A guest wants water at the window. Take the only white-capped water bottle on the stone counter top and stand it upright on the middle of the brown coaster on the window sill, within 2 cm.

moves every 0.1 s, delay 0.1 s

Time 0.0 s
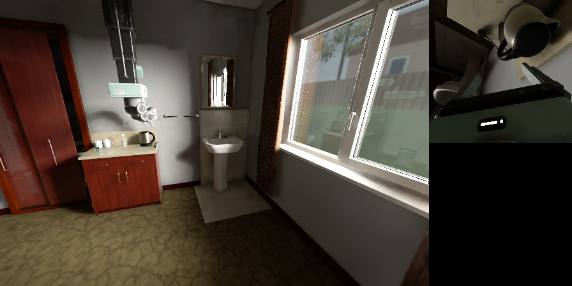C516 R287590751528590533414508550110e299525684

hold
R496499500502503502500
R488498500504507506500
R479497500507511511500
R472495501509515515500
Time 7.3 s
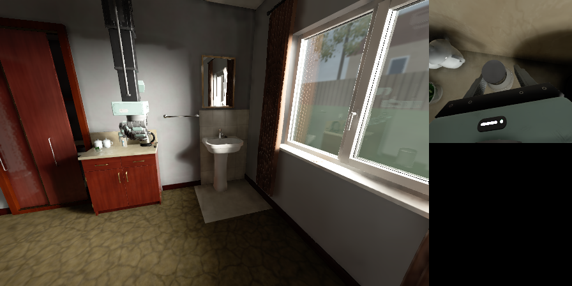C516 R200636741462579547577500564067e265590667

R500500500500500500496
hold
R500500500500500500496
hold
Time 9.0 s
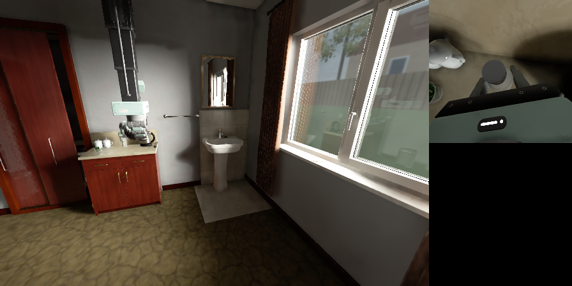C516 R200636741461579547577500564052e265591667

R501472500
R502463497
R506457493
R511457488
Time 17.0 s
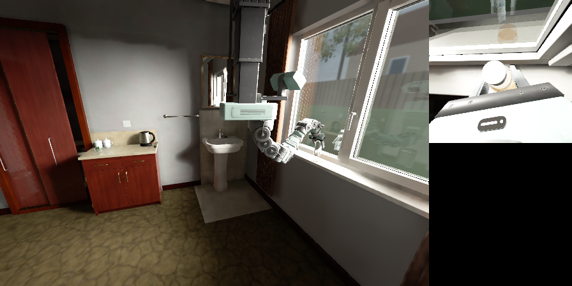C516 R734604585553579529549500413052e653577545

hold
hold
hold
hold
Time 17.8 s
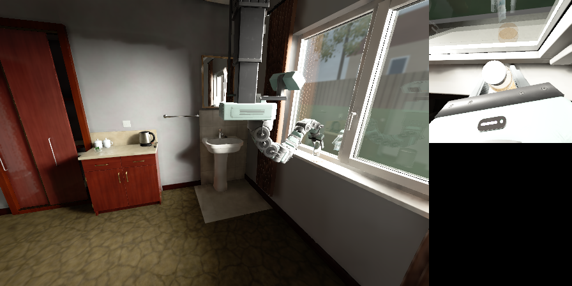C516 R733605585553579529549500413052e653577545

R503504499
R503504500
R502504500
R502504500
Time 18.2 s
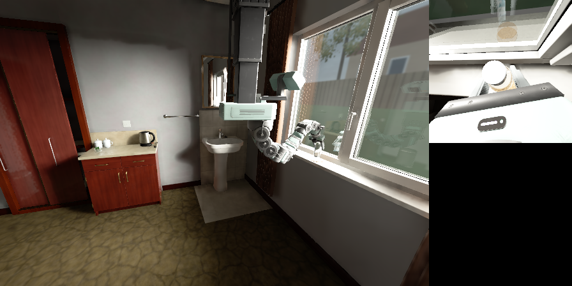C516 R734607584553580529549500413052e654579544

R501504500
R502504500
R501504500
R501505500
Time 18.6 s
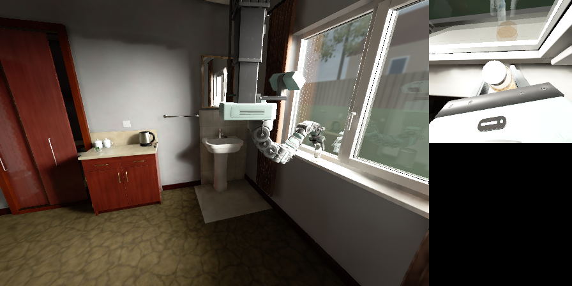C516 R735609584553579529549500413052e654580544

R500505500
R500504500
R500504500
R500504500
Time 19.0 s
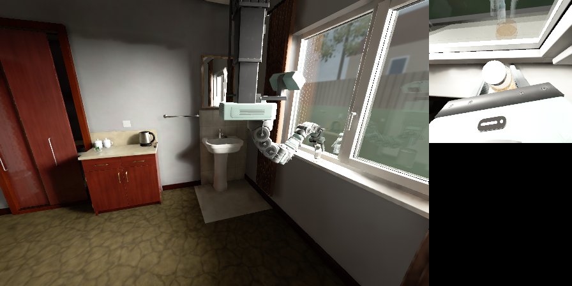C516 R735612584553579529549500413052e653582544

R500504500
R500504500
R500504500
R500504500
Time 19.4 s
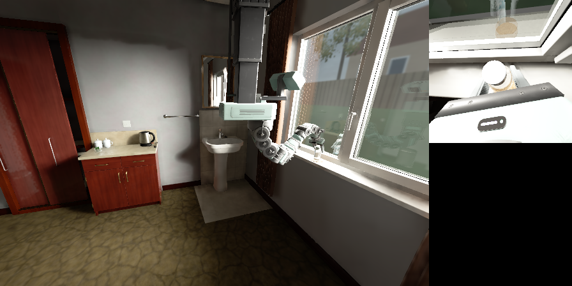C516 R735614584553579529549500413052e653584544

R500499500
hold
hold
hold
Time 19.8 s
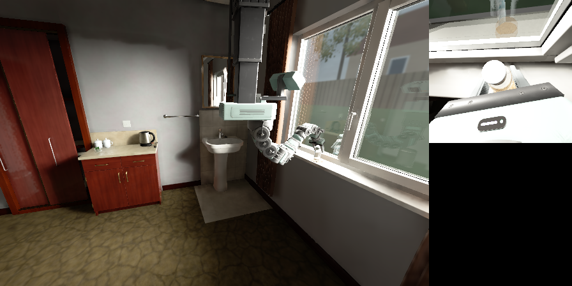C516 R735614584553580529549500413052e653584544

hold
hold
R500500500500500500524
hold
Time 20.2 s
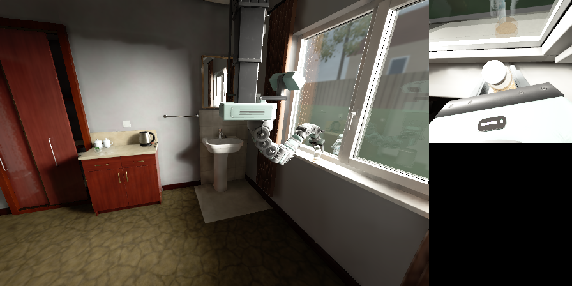C516 R735614584553579529549500413052e653584544

hold
hold
hold
hold
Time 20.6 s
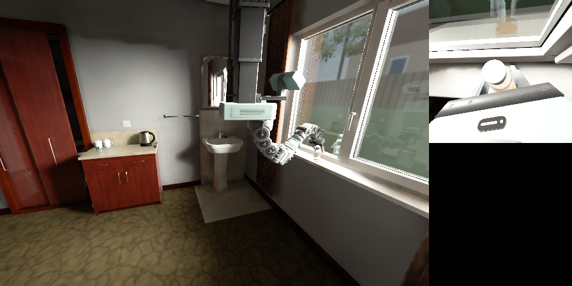C516 R735614584553579529549500413053e653584544

hold
hold
R498498499500500500512
R492493496
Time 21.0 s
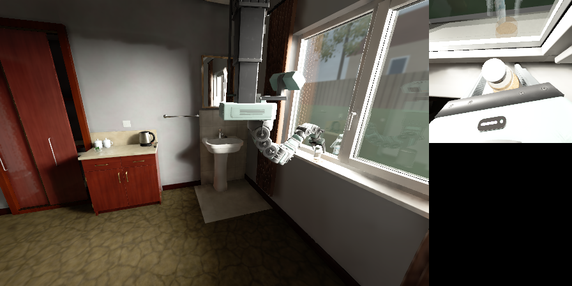C516 R735614584553579529549500413076e653584544

R485486492500500500526
R478479487500500499500
R473474484501500498500
R469471483e473489519
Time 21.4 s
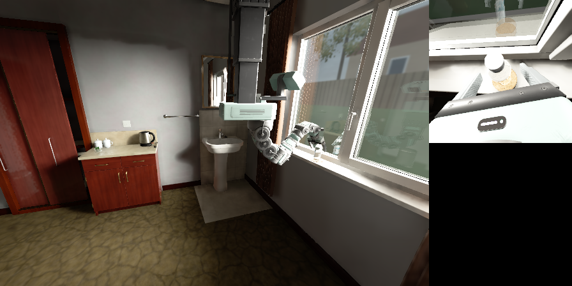C516 R730609581554579530549500413106e647582547

R469470482501501498500
R470469483501501497500e470482519
R471472484501501496500e468476516
R476478487501500497500e473478511
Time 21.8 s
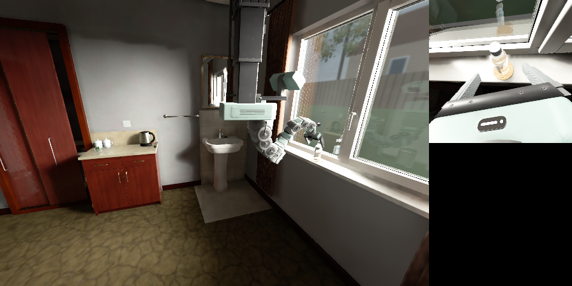C516 R716596573557576532549500413110e634577555

R483484491501500498500
R492491495
hold
hold
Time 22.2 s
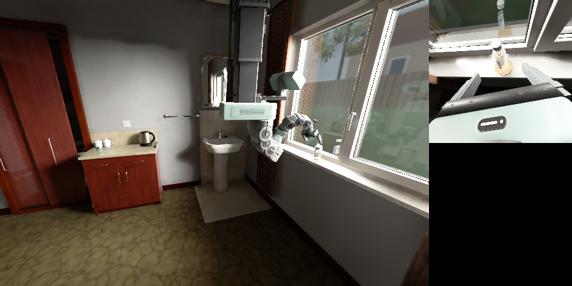C516 R708589570560573534549501413110e625570559

hold
hold
hold
hold
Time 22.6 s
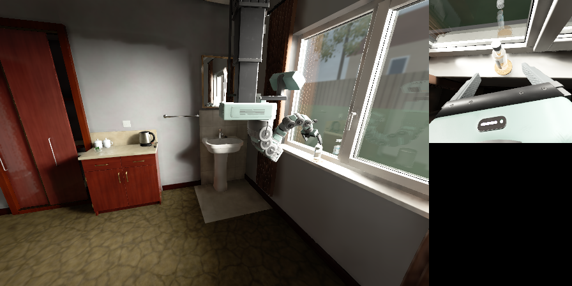C516 R708589570560573534549500413110e626570559

hold
hold
hold
hold
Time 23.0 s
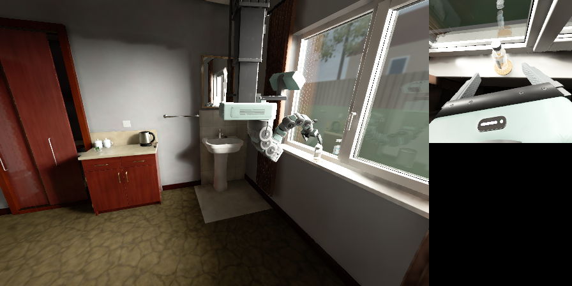C516 R709589570560573533549500413110e626570559

done
